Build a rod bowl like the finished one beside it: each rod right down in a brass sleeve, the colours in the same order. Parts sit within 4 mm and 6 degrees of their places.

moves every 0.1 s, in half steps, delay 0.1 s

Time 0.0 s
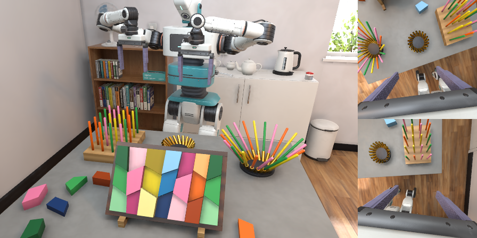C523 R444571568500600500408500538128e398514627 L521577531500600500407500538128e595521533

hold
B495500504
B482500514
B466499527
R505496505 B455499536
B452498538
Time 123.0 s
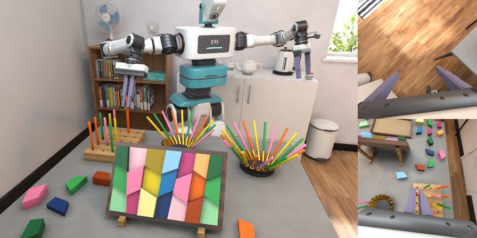C523 R453591488486592462403495525009e416541567 L679582592518597481428500431128e670540676

R602486486514486511500
R602490484514486511500e569436411
R600492484515486514500e581440414
R601494482515486514500e590448420
R601502480516484512500e599460426
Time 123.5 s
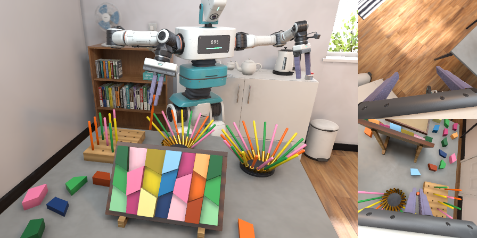C523 R481587484478594473403480511009e437526543 L679582592518597481428500431128e670540676

R599504477514484511500e605468436
R599506477513484513500
R599510477513484513500
R599514477514486511500
R598520475514486511500
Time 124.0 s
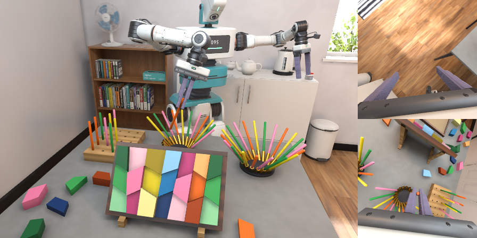C523 R508589479469594484406467494009e468521528 L679582592518597481428500431128e670540675

R594528474513484513500
R590538473511486513500
R583548476512486511500
R561568483512486511500
R537582492510486510500
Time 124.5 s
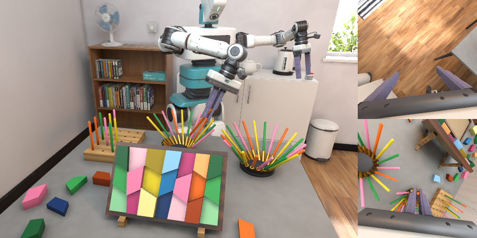C523 R532600473460591492412459477009e504532525 L679582592518597481428500431128e670540675

R510572500508490510500
R492550506505494507500
R491526504502496502500
hold
hold
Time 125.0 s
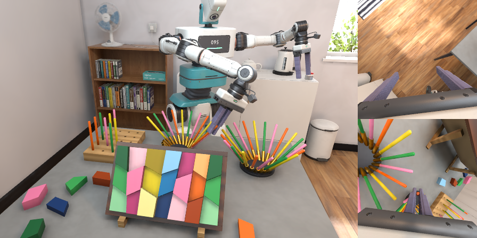C523 R534614473454589494417455468009e510539526 L679582591518597481427500431128e670540675

hold
hold
hold
R498498500
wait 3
R488514506
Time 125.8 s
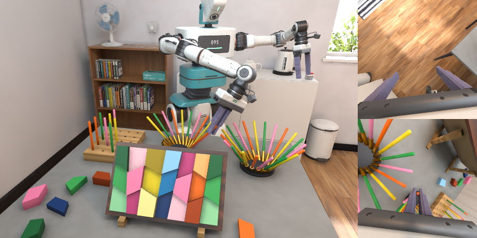C523 R534613473454589494416455468009e510539526 L679582592518597481427500431128e670540675

R479528512
R479528512
R486520509
R485522511
R480528514
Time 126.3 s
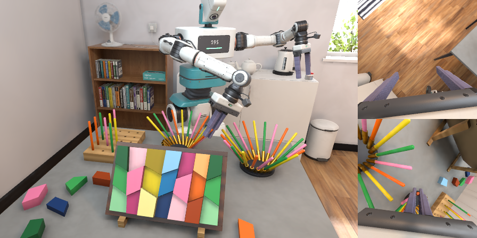C523 R530619475455589494416455468009e502540524 L679582592518597481427500431128e670540676

R481526512
R486520509
R493510505
R498504502
hold
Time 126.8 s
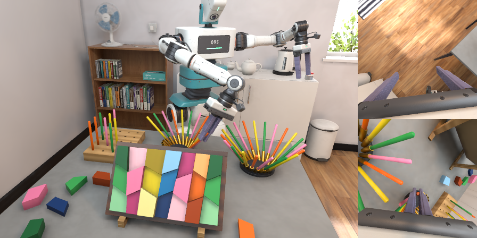C523 R526624478455589494416455468009e499541524 L679582592518597481428500431128e670540676

hold
R498502502502500500519
hold
hold
hold
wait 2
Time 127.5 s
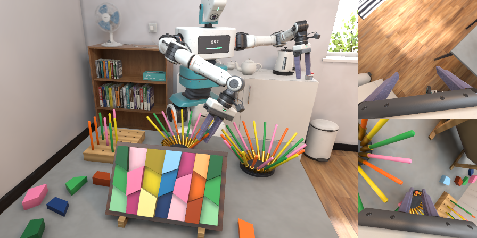C523 R526624478454589495416455468028e499541524 L679582592518597481427500431128e670540675

R508488500
R518466502
R521440509
R514420520
R489414532
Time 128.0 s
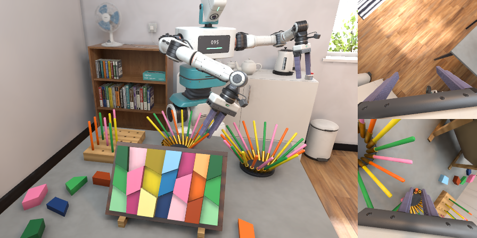C523 R529615479454589494417455468028e499535524 L679582592518597481427500431128e670540675

R455424543e430438501
R430440546497502497500
R414454544491506494500
R407464538486512491500
R404470534482514488500
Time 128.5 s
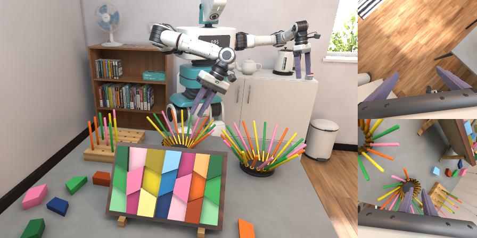C523 R514598490457590490414456473028e471522527 L679582592518597481427500431128e670540676

R401476529481514485500
R398480524481516485500
R397486520479516485500
R396490515477516484500
R395494511477518484500
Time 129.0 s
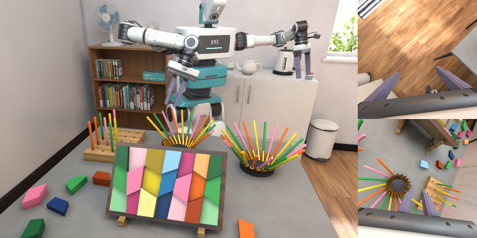C523 R487592497469592477406466493028e435526544 L679582591518597481427500431128e670540676

R396498507476518486500
R395500501476516486500
R394504496477516484500
R393510492477516484500
R394516490476516486500e467578609
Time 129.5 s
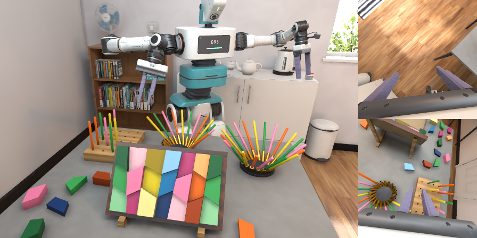C523 R458592497479589460402482513028e414546573 L679582592518597481427500431128e670540676

R397524485478516487500e481574600
R402534480478514487500e494564589
R420540482482512490500e497544575
R449540488487508493500e502528548
R475528492493504496500
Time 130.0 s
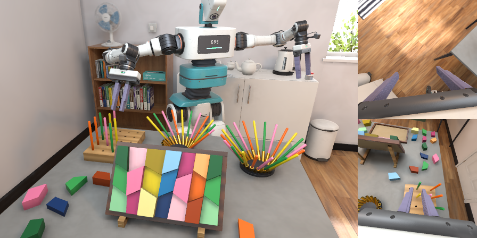C523 R434600493483583447404498527028e411561595 L679582592518597481427500431128e670540676

R491512496
hold
hold
R502500500
hold
R502502500
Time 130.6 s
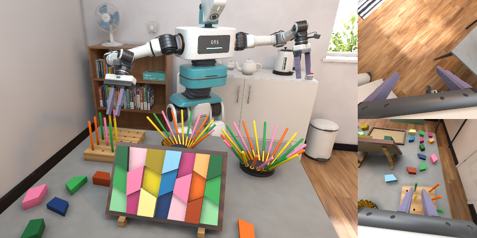C523 R432603492484582445404500528028e412561596 L679582592518597481427500431128e670540676

hold
R502500500
hold
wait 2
R500540500
R500576500e502506511
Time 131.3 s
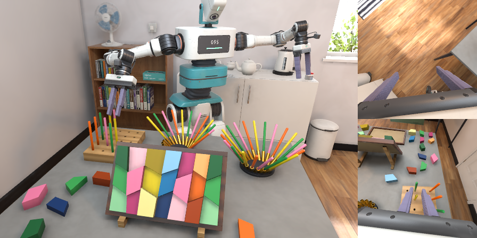C523 R432603492484582445404500528028e411561596 L679582592518597481427500431128e670540676

R498572500e502510509
R500546500e501506504
R500524502
hold
hold
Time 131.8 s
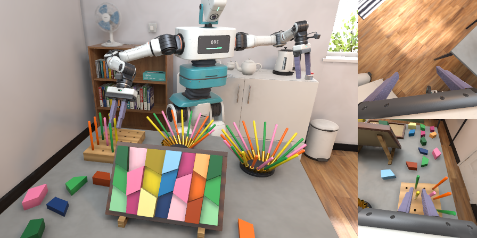C523 R432617492484582445404500528028e412562597 L679582592518597481427500431128e670540675

R502500500500500500472
hold
hold
hold
hold
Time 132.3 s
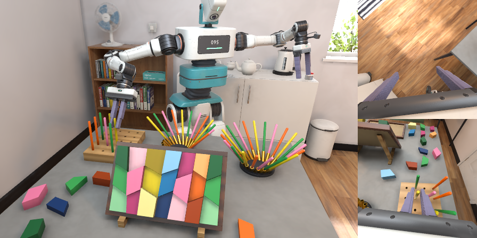C523 R432617492484582445404500528009e412562597 L679582592518597481427500431128e670540675

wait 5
R498500500
hold
hold
hold
R500486500
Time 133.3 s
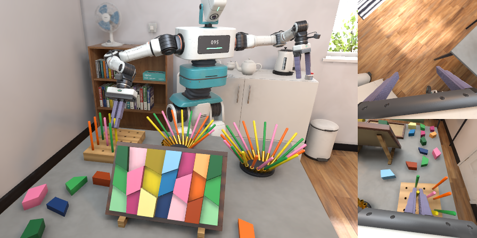C523 R432617492484582445404500528008e412562597 L679582592518597481427500431128e670540675

R500470500
R500448500e501500496
R505434497e501498488
R529434490507496504500e496474456
R557440482515488507500e497452421
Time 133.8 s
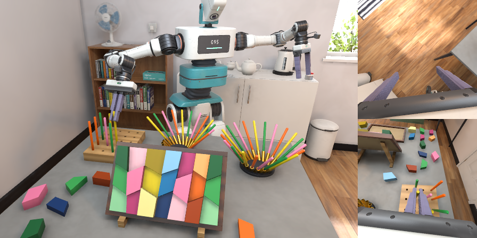C523 R433605492484582445404500528008e411560593 L679582592518597481427500431128e670540676

R581450475521484509500e508438393
R594462472523484509500
R599472471524482510500
R599480469524482510500
R602486468524482510500
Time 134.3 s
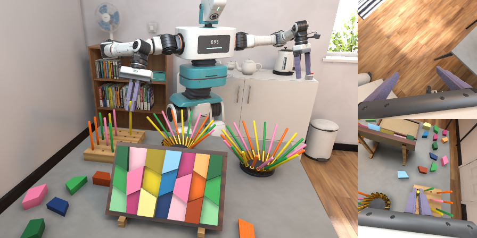C523 R456594485483590461402487512008e418539563 L679582592518597481427500431128e670540676

R602492466523480509500
R602498466523480509500
R600502465523482509500e604442413
R600506465523482509500e612456421
R600510465521482509500
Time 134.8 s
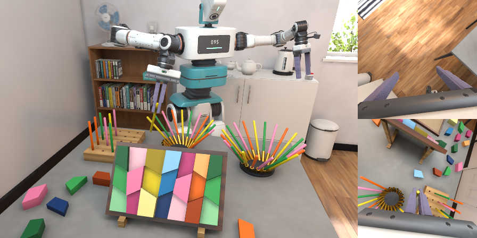C523 R484593476479595479403476491008e445523537 L679582592518597481428500431128e670540676

R602518468521482509500
R600522465519482508500
R598528465517484508500
R593536468513488507500
R586552474505494503500
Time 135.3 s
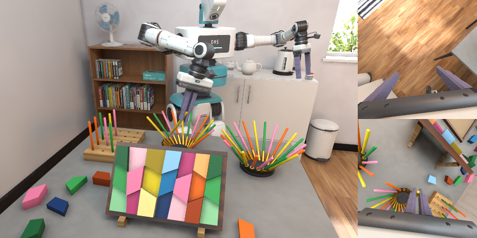C523 R511600467473596494408472471008e481526524 L679582592518597481428500431128e670540676

R572564480500498500500
R541562489
R515550499
R500528502
R498508500500500500500
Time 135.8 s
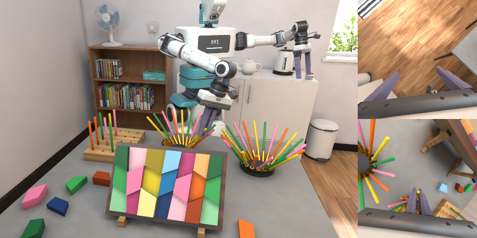C523 R524614465472596495409472469008e493535523 L679582591518597481427500431128e670540676

hold
hold
R492510508
R486520515
R487522513
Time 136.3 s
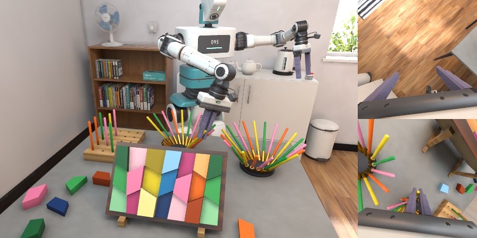C523 R523616466472596495409472469008e491536523 L679582592518597481427500431128e670540676

R489518512
R486522515
R485528519
R486526517
R489520514
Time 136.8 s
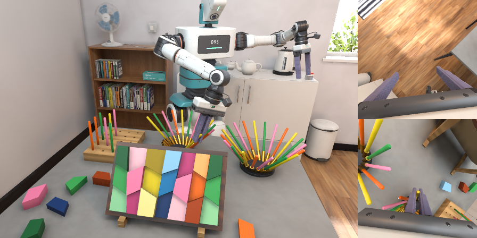C523 R519623470472596495409472469008e485537523 L679582592518597481427500431128e670540676

R494510507
hold
hold
R500502502500500500520
hold
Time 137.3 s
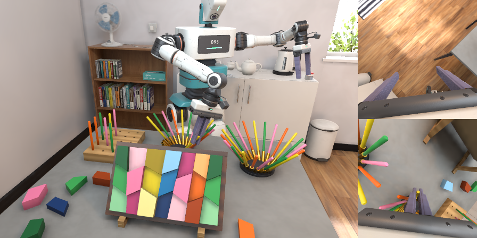C523 R518624471472596495409472469008e484537523 L679582592518597481427500431128e670540676

hold
hold
hold
hold
R501490506498500500500
R500470518495502497500e472468504
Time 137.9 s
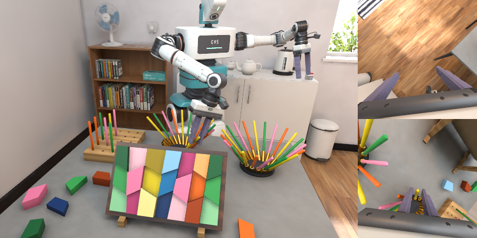C523 R518624472472596494409472469028e483537523 L679582591518597481427500431128e670540676

R481452529489504495500
R451442534483504492500
R427442533480506489500
R414448526478506489500
R407454520478506489500
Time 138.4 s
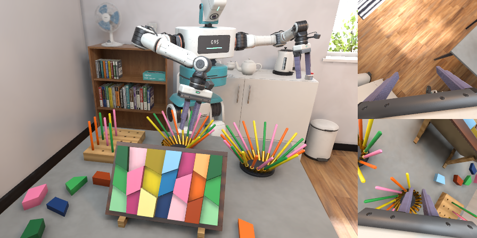C523 R504610480479596479406475477028e456526531 L679582592518597481427500431128e670540676

R404458517478508489500
R403462513478508489500
R401466510476508488500
R400470508476508488500
R397474503476508488500
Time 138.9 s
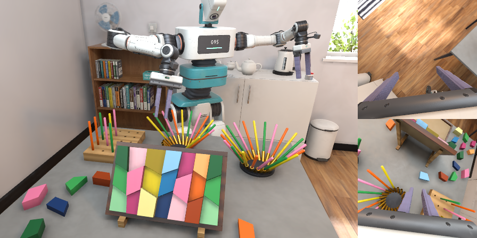C523 R478599483489590459402483489028e424534554 L679582592518597481427500431128e670540676

R395478501476508488500
R394482498476508488500
R392488496476508488500e467580609
R393494492478506489500e481578602
R396506489477506491500e494568591
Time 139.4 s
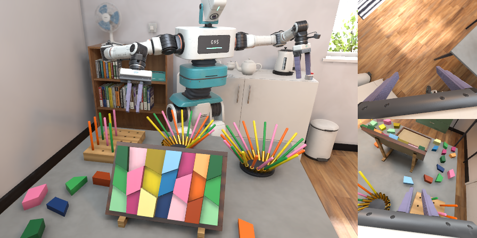C523 R449595482496580440400493498028e412555584 L679582592518597481427500431128e670540676

R394518486477508491500e500552580
R415528487481506492500e505538561
R446534492487504495500e503520540
R477528495e499502520
R492516498498502500500
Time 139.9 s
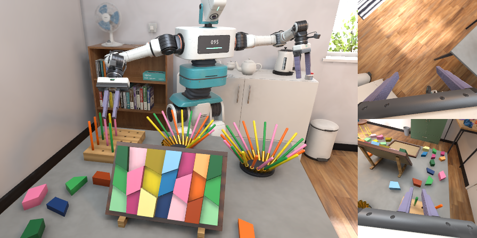C523 R431602479498571430400500502028e412563598 L679582592518597481427500431128e670540676

hold
hold
hold
R502538500e495482503
R500574500e490460500
R498572500e491462496
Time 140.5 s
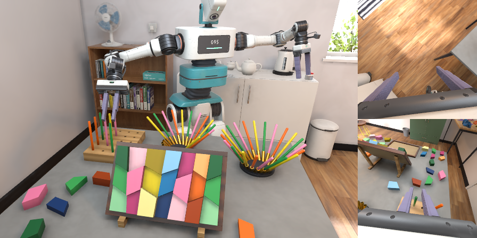C523 R431608479498571430400500503028e411559598 L679582592518597481427500431128e670540676

R502548500e494472492
R502524502e497484495
hold
hold
R500500500500500500472
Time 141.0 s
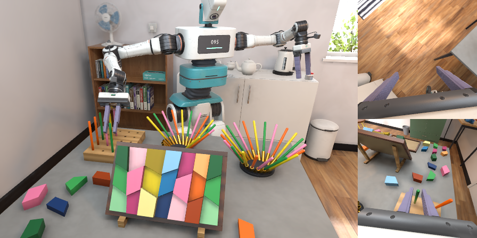C523 R431617479498571429400500503028e410555597 L679582592518597481427500431128e670540676

hold
hold
hold
hold
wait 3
R500486500
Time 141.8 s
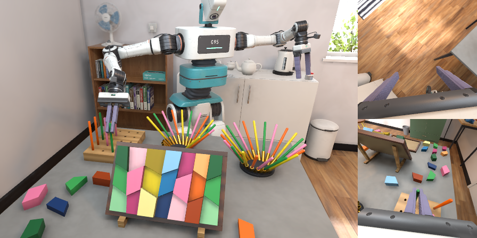C523 R431617479498571429400500503008e410555597 L679582592518597481427500431128e670540676

R500470500
R500450500
R505436497e500498500
R528432492510496502500e500492473
R555436486518494504500
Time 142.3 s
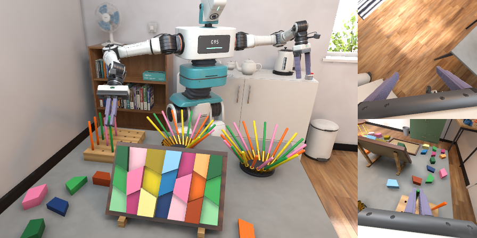C523 R431605479498571430400500503008e410554596 L679582592518597481427500431128e670540676

R579448479525492506500
R593464478527490506500
R600474474529490507500
R601482472529490507500
R601490470529488507500
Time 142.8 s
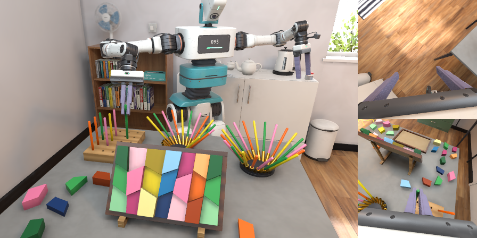C523 R455593473499586449400495493008e416541567 L679582592518597481428500431128e670539676

R602498468527488506500
R602506468527490506500
R601512470527490506500
R601518470525490506500
R599524469523490505500
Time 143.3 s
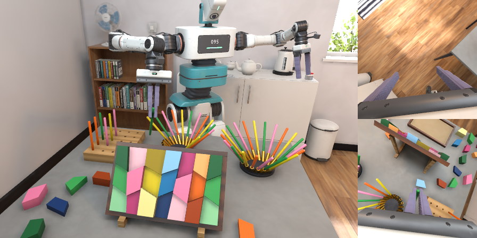C523 R482595465497597474402492482008e440531539 L679582592518597481428500431128e670539676

R597532471521492505500e618490432
R594542472518492504500
R586554481509496504500
R576566493
R545562502498500500500
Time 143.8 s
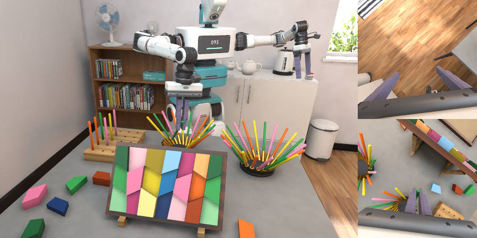C523 R507606459493599490404491474008e469534525 L679582592518597481428500431128e670540676

R517550506
R503528505
R500508502
hold
hold
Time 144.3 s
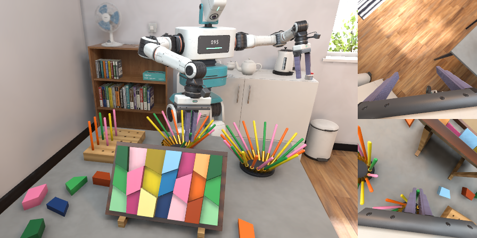C523 R511615460494599489404491474008e469537525 L679582592518597481427500431128e670540675

R496508507
R493518515
R493520515
R495516513
R494520517
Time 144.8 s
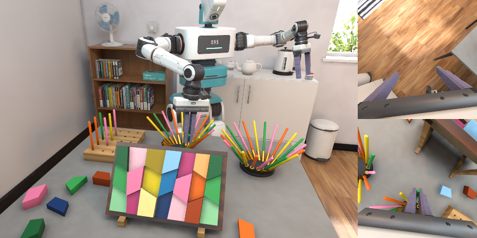C523 R510619463494599489404491474008e466538525 L679582592518597481427500431128e670540676

R491528523
R491526521
R493520515
R496510509
R499504504
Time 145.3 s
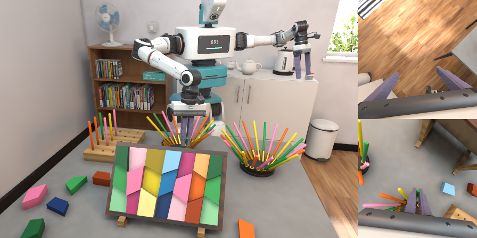C523 R508624467494599489404491474008e461539527 L679582592518597481427500431128e670540676

hold
hold
R500502502502500500519
hold
hold
hold
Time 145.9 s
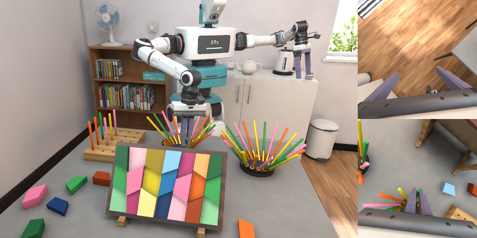C523 R508625467494599490404491474027e462540527 L679582592518597481427500431128e670540676

hold
hold
R498488508498502500500
R493470523494508501500
R475454539491516502500
R450444550489522502500
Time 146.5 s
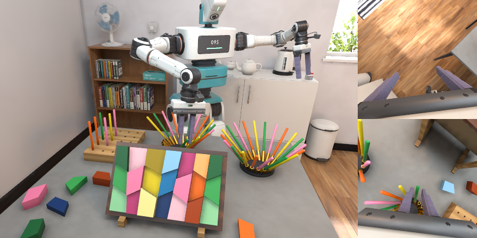C523 R507620471493599487403490479027e455536529 L679582591518597481427500431128e670540676

R428444553485526501500
R416450555485530501500
R412456554485532503500
R410458553485532503500
R408462553483532502500
